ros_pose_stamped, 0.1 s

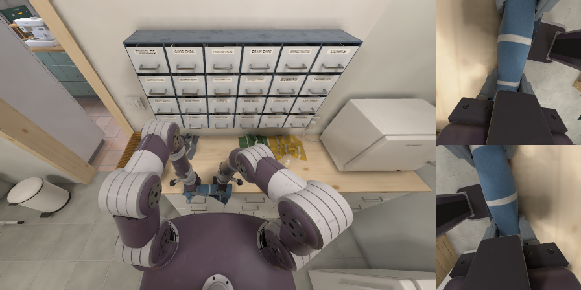R 338 -3 21, 0 17 -98, 100 0 -1, 43. L 333 121 24, 0 -14 -99, -100 -1 1, 45. Base. Head 0 52. Camera 17 0 822, 62 0 -78, 0 -100 0
right_pose: {position: {x: 0.3384, y: -0.0030, z: 0.0206}, orientation: {x: -0.705, y: -0.703, z: -0.060, w: 0.063}}
right_gripper: {position: 0.0434}
left_pose: {position: {x: 0.3326, y: 0.1211, z: 0.0237}, orientation: {x: 0.709, y: -0.702, z: 0.049, w: 0.052}}
left_gripper: {position: 0.0448}
base: {forward: 0.0000, left: 0.0000, turn_left: 0.000}
head: {pan: -0.001, tilt: 0.899}

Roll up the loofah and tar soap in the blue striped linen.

right_pose: {position: {x: 0.3385, y: -0.0029, z: 0.0204}, orientation: {x: -0.706, y: -0.703, z: -0.059, w: 0.063}}
right_gripper: {position: 0.0411}
left_pose: {position: {x: 0.3322, y: 0.1213, z: 0.0222}, orientation: {x: 0.709, y: -0.702, z: 0.048, w: 0.052}}
left_gripper: {position: 0.0638}
head: {pan: 0.002, tilt: 0.899}
